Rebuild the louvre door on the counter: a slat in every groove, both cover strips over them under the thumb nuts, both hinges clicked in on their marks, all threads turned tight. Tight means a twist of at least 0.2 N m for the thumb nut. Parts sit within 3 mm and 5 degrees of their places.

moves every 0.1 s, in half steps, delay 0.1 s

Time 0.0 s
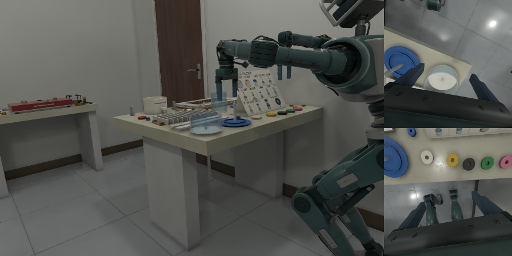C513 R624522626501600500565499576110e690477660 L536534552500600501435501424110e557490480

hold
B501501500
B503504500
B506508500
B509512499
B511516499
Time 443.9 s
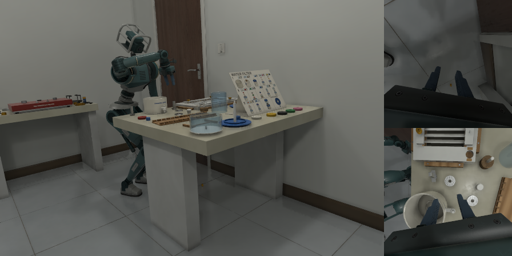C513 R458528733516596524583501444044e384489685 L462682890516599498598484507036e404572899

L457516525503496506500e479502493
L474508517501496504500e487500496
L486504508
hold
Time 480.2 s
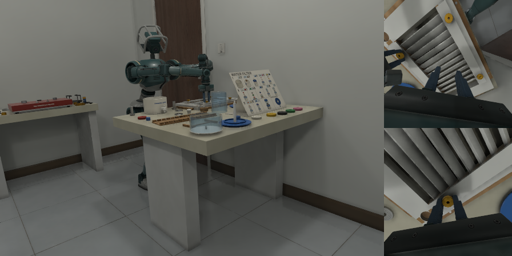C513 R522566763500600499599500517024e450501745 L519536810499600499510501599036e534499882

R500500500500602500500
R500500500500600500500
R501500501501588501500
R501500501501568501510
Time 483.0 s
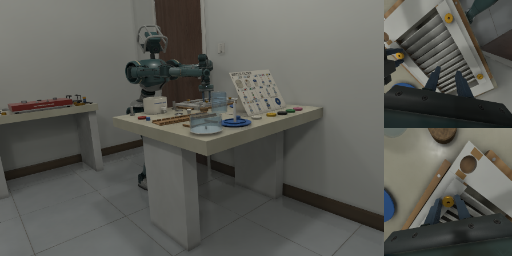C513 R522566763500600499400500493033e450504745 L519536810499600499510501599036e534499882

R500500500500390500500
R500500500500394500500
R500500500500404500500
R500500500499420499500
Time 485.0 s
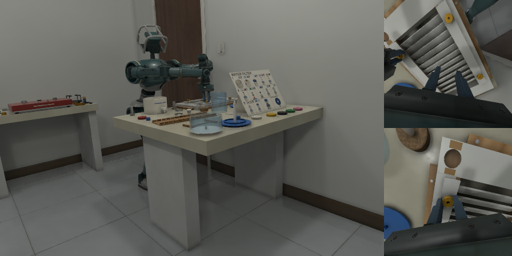C513 R522566763500600499413500550025e449504745 L519536810499600499510501599036e534499882

R500502500501610501500
R500502500500610500500e501492501
R500502500500610500500
R500502500503608500500
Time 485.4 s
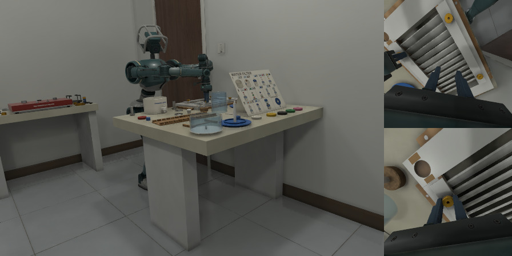C513 R522566763500600499474501597025e450503745 L519536810499600499510501599036e534498882

R500502500501608499500
R500502500500610500500
R500502500501610501500
R500502500503610500500
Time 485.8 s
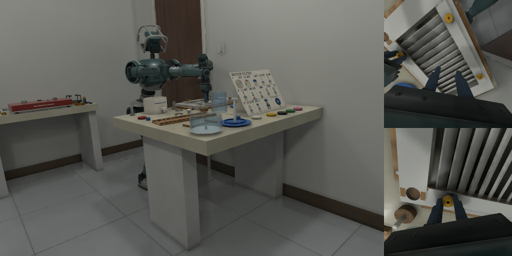C513 R522566763500600499550501586025e450502745 L519536810499600499510501599036e534498882

R500502500500610500500
R500502500500610500500
R500502500500608500500
R500502500500610500500
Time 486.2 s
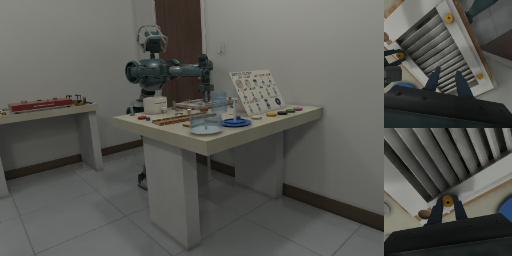C513 R522566763499600499597501525025e450502745 L519536810499600499510501599036e534498882

R500502500501610499500
R500502500500608500500
R500502500500596500500
R500502500500574500510
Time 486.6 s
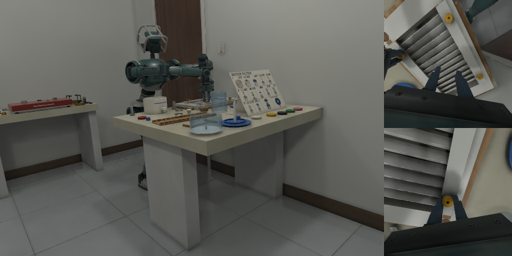C513 R522566763500600499586500450025e450501745 L519536810499600499510501599036e534498882

R500502500500516500508
R501500501500458500500
R500498500500416500500
R500500500500398500500
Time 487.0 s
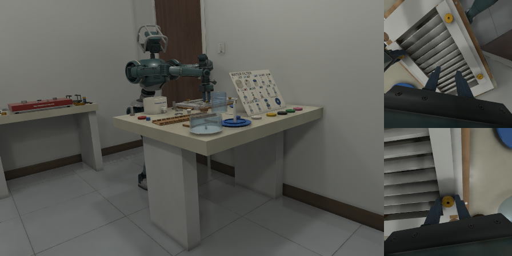C513 R522567763499600499577500436033e450501745 L519536810499600499510501599036e534498882

R501500499500392500500
R500500500500390500500
R500500500500390500500
R500500500500390500500
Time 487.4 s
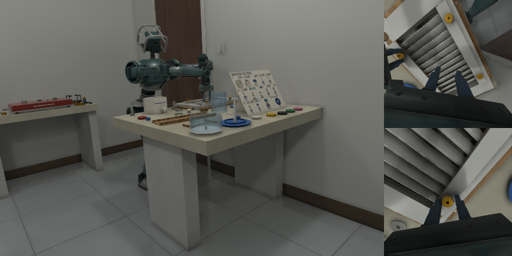C513 R522566763499600500600501506033e450502745 L519536810499600499510501599036e534498882

R500500500499390499500
R500500500499390499500
R500500500500392500500
R500500500500392500500
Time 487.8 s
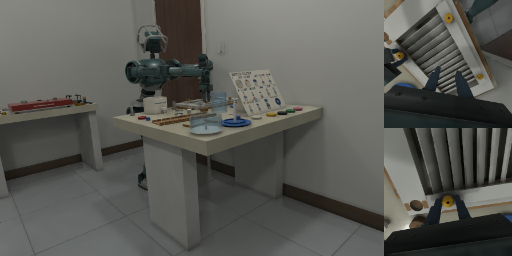C513 R522566763500600499565501576033e450502745 L519536810499600499510501599036e534498882

R500500500500390500500
R500500500500390500500
R500500500500390500500
R500500500500390500500
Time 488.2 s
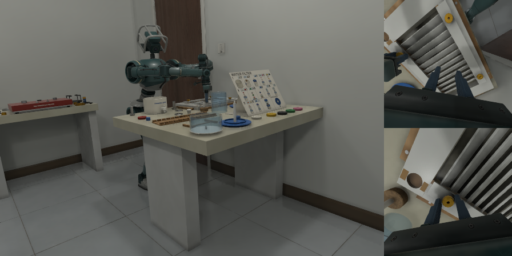C513 R522566763499600499493501600033e450503745 L519536810499600499510501599036e534498882

R500500500500390500500
R500500500500392500500
R500500500500390500500
R500500500500390500500
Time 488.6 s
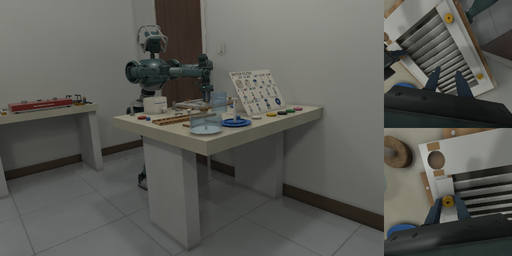C513 R522566763499600499424500565033e450503745 L519536810499600499510501599036e534498882

R500500500500390500500
R500500500500390500500
R500500500499390499500
R500500500499390499500
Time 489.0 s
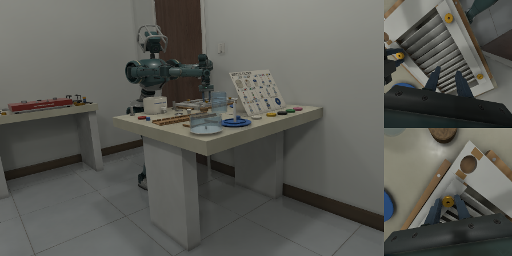C513 R522566763499600500400499492033e450504745 L519536810499600499510501599036e534498882

R500500500500392500500
R500500500500392500500
R500500500500402500500
R500500500500420500500
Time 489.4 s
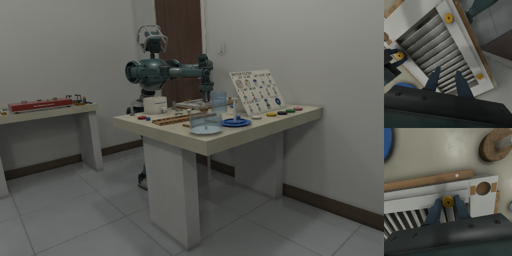C513 R522566763500600499435499424033e449504745 L519536810499600499510501599036e534498882

R500502500500454500500
R500502500500482500500
hold
hold
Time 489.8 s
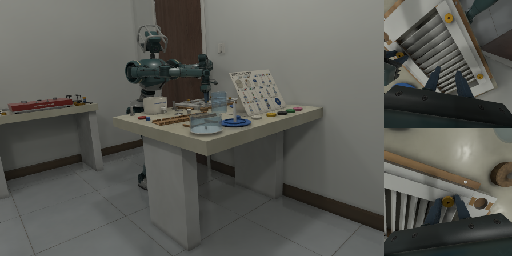C513 R522567763500600500468500405033e449504745 L519536810499600499510501599036e534498882

R500500500500532500467
R500500500500564500500
R500498500500590500500
R500498500500602500500
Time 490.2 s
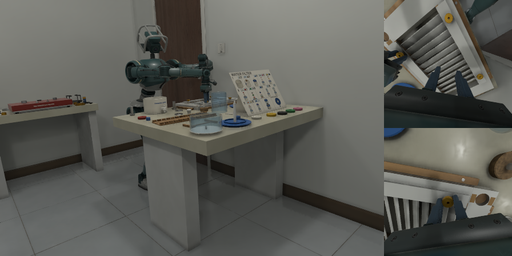C513 R522567763500600500449500414025e449504745 L519536810499600499510501599036e534498882

R500500500500608500500
R500500500501610501500
R500500500501610501500
R500500500500610500500
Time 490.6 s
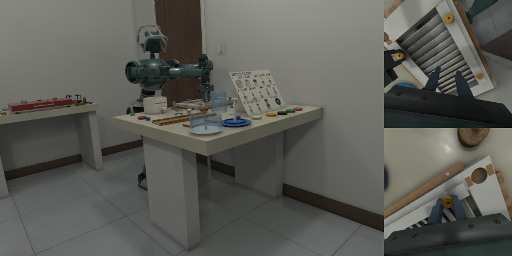C513 R522567763500600499404499473025e450504745 L519536810499600499510501599036e534498882

R500500500500610500500
R500500500500610500500
R500500500500610500500
R500500500500610500500
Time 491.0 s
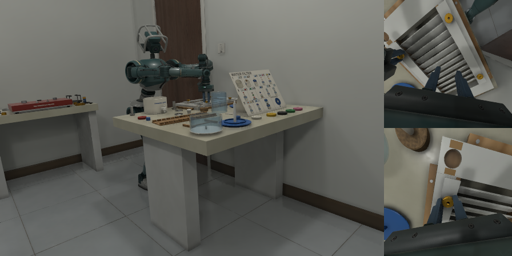C513 R522567763500600499413500550024e450504745 L519536810499600499510501599036e534498882

R500500500500610500500
R500500500500610500500
R500500500500610500500e501492501
R500500500500610500500
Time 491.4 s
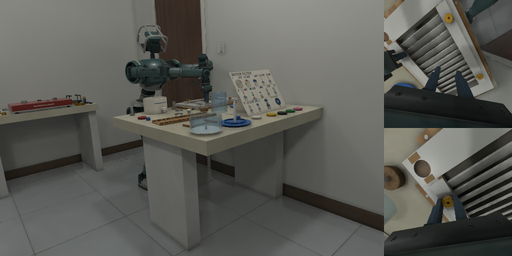C513 R522567763500600499474501597024e450504745 L519536810499600499510501599036e534498882

R500500500501610499500
R500500500501610499500
R501500499501610501500
R500500500501610501500
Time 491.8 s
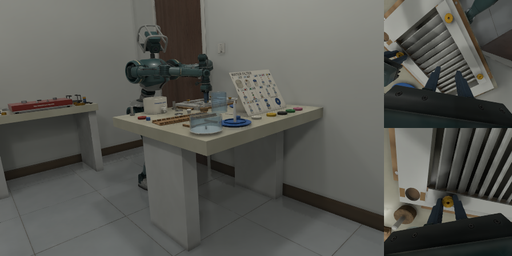C513 R522567763500600499550501587024e450502745 L519536810499600499510501599036e534498882

R501500499501610499500
R501500499501610499500
R501500499500610500500
R500500500500610500500
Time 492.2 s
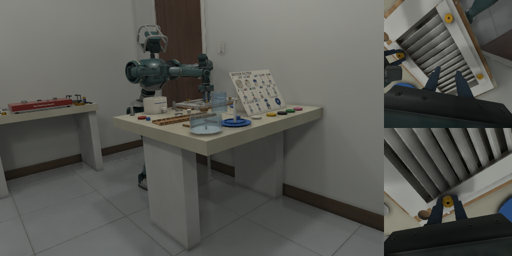C513 R522567763499600499597501525024e450502745 L519536810499600499510501599036e534498882

R500500500500612500500
R500500500500608500500
R500500500500598500500
R500500500500576500510
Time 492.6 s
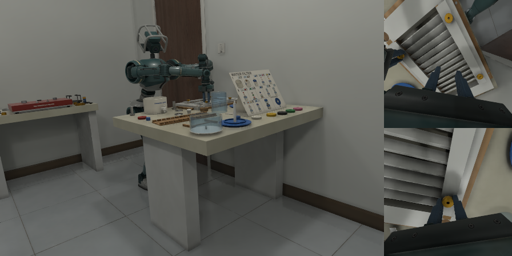C513 R522567763499600499582500442024e450502745 L519536810499600499510501599036e534498882

R500500500500518500509
R500500500500456500500
R500500500500416500500
R500500500500398500500
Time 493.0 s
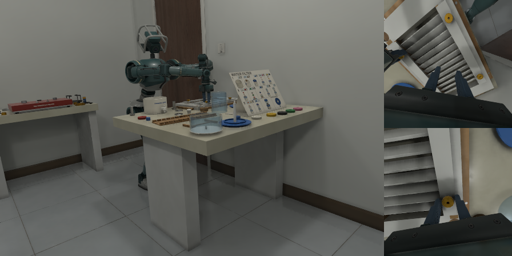C513 R522567763500600499577500436033e450502745 L519536810499600499510501599036e534498882

R500500500500392500500
R500500500500390500500
R500500500500390500500
R500500500500390500500
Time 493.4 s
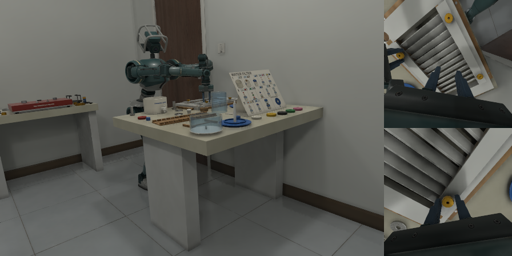C513 R522567763499600499600501505033e450502745 L519536810499600499510501599036e534498882

R500500500500390500500
R500500500499390499500
R500500500499390499500
R500500500500390500500
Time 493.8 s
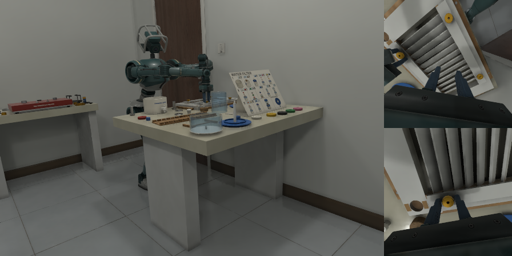C513 R522567763500600499559501581033e450503745 L519536810499600499510501599036e534498882

R500500500500390500500
R501500501500390500500
R500500500500390500500
R500500500500390500500
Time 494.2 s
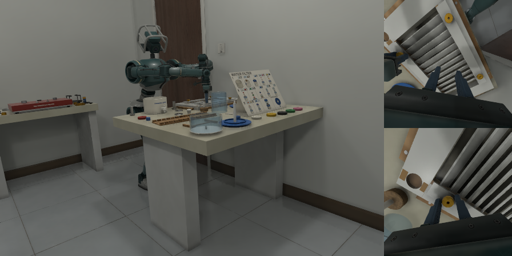C513 R522567763500600499494501600033e450503745 L519536810499600499510501599036e534498882

R500500500500390500500
R500500500500390500500
R500500500500392500500
R500500500500390500500
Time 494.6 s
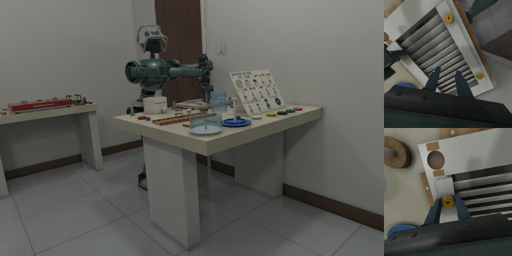C513 R522567763499600499425500566033e450504745 L519536810499600499510501599036e534498882

R500500500500390500500
R500500500500390500500
R500500500500390500500
R500500500500390500500
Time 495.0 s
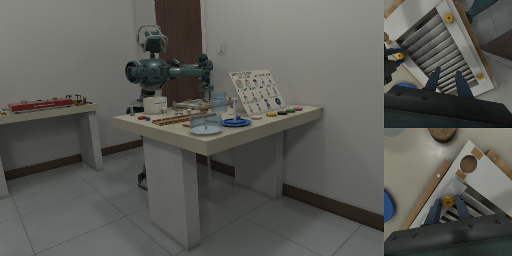C513 R522567763499600500400499493033e450504745 L519536810499600499510501599036e534498882

R500502500500390500500
R500502500499394499500
R500500500499404499500
R500498500500420500500
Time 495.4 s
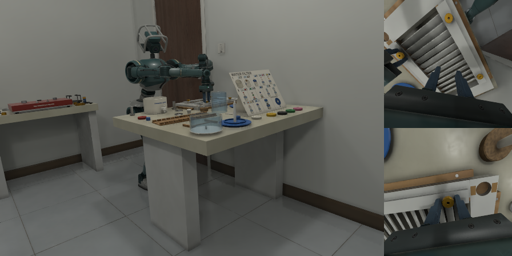C513 R522567763500600499434499424033e450504745 L519536810499600499510501599036e534498882

R500500500500452500500
R500500500500482500500
hold
hold
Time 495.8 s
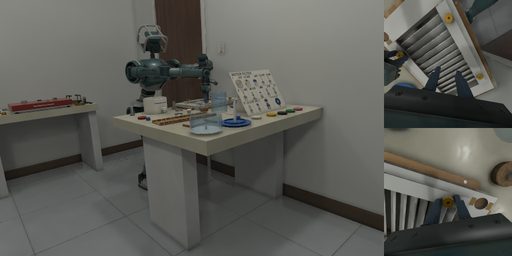C513 R522567763500600499467499406033e449504745 L519536810499600499510501599036e534498882

R500500500500532500467
R500500500500564500500
R500500500500588500500
R500500500501602501500
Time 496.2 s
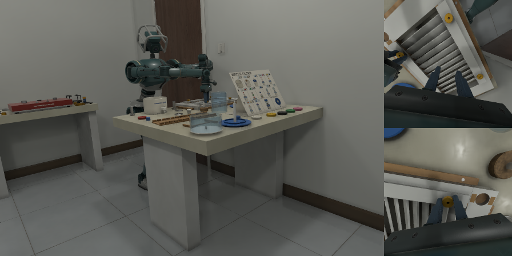C513 R522567763500600499448499415025e449504745 L519536810499600499510501599036e534498882

R500500500501608501500
R500500500500610500500
R500500500500610500500
R500500500500610500500
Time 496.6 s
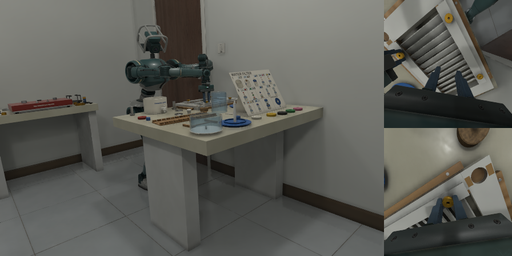C513 R522567763499600500403499474025e450504745 L519536810499600499510501599036e534498882

R500500500500610500500
R500500500500608500500
R501500501500610500500
R501500501500610500500
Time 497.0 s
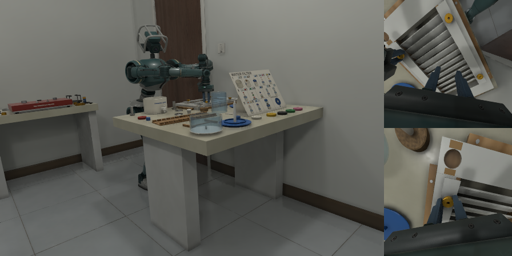C513 R522567763500600499413500550025e450504745 L519536810499600499510501599036e534498882

R501500501500610500500
R501500501500610500500
R501500501501610499500
R503500500501610499500e501490499
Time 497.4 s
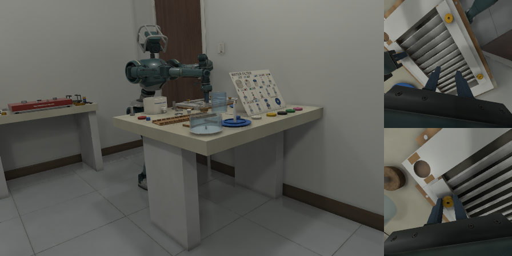C513 R521567763499600499475501597025e450504745 L519536810499600499510501599036e534498882

R501500499501608499500
R501500499501610499500
R501500499500610500500
R501500499501610499500
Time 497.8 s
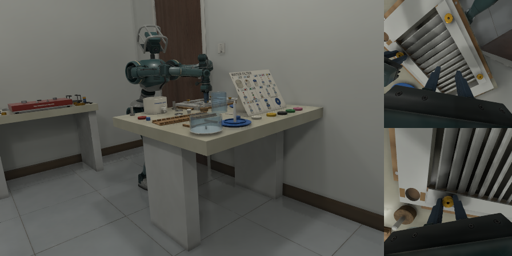C513 R521567763500600499550501586025e450502745 L519536810499600499510501599036e534499882

R501500499501610499500
R501500499500610500500
R501500499500610500500
R501500499501610499500
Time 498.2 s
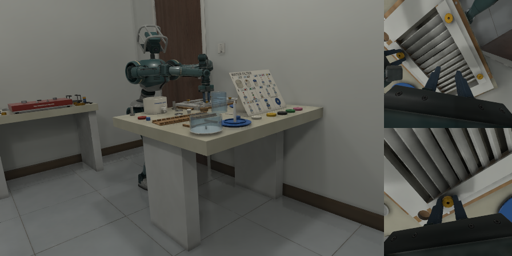C513 R522567763499600499597501525025e450502745 L519536810499600499510501599036e534499882

R501500499501610499500
R501500499500608500500
R500500500500596500500
R500500500500574500510
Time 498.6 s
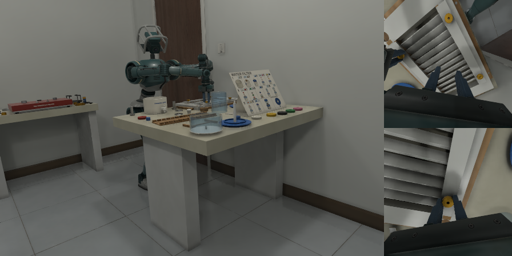C513 R522567763500600499586500449025e450501745 L519536810499600499510501599036e534499882

R500500500500518500509
R500500500500458500500
R500500500500416500500
R500500500500398500500
